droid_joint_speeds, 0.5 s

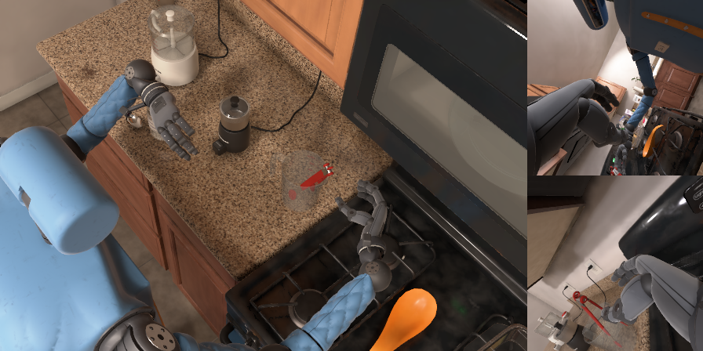R joints 42 23 -17 64 100 -48 15, 662 -168 220, 5 99 -14, 100 -5 0, 54, tips 17 11 123, 27 82 125, 6 82 124, -16 82 121. L joints 31 26 -4 115 113 -82 -69, 391 116 330, 23 -77 -59, 44 62 -65, 50, tips 17 -14 124, 27 -80 124, 6 -80 124, -13 -40 67. Torso joints 487. Camera -53 -607 1484, 38 40 -83, 77 -64 4

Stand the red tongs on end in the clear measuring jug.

[0.00, 0.05, 0.04, -0.02, 0.04, -0.06, -0.02, 0.43, 0.000, 0.000, 0.000, 0.000, 0.000, 0.000, 0.000, 0.000, 0.000, 0.000, 0.000, 0.000, 0.00, 0.00, 0.00, 0.00, 0.00, 0.00, 0.00, 0.48, 0.000, 0.000, 0.000, 0.000, 0.000, 0.000, 0.000, 0.000, 0.000, 0.000, 0.000, 0.000, 0.000]
